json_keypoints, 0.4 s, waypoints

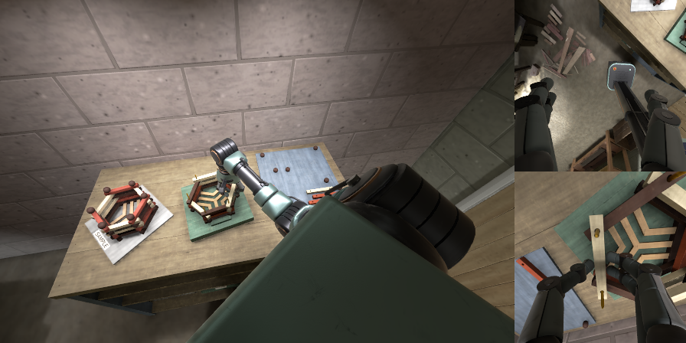R 510 -306 993, 0 0 -100, 81 58 0, 16, tips 0 -17 145, 12 16 147, -12 16 147. L 380 353 1441, 0 0 -100, 0 -100 0, 126, tips 0 75 145, 12 -74 147, -12 -74 147. Base. Head -45 50. Camera 108 -54 1683, 45 -45 -77, -71 -71 0
{"right": {"points": [510.1, -306.4, 1112.6, 495.1, -316.8, 992.6, 524.8, -295.7, 992.6], "thumb": [0.0, -17.3, 145.2], "index": [11.5, 16.0, 146.9], "middle": [-11.5, 16.4, 146.6]}, "left": {"points": [380.0, 353.0, 1560.9, 379.8, 279.9, 1441.0, 379.8, 426.0, 1440.8], "thumb": [0.0, 75.1, 145.4], "index": [11.5, -74.1, 146.5], "middle": [-11.5, -74.1, 146.5]}, "base": [0.0, 0.0, 0.000], "head": [-0.784, 0.874]}

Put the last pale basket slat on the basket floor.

{"right": {"points": [510.6, -306.8, 1122.4, 494.0, -318.3, 1002.4, 526.9, -294.8, 1002.4], "thumb": [0.0, -18.8, 145.3], "index": [11.5, 18.2, 147.0], "middle": [-11.5, 18.1, 146.7]}, "left": {"points": [380.2, 353.1, 1560.8, 380.0, 280.0, 1440.9, 380.0, 426.1, 1440.8]}, "base": [0.1, 0.1, 0.000], "head": [-0.782, 0.873]}
